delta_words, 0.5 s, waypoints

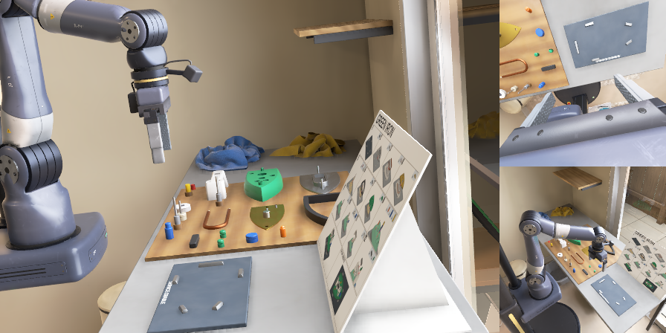R -193 218 1193, 0 100 0, 2 0 -100, 110. Base. Camera 1269, -3 22 97, 99 12 0

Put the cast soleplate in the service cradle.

R right 1 away 4 tipaway 0 B527604476
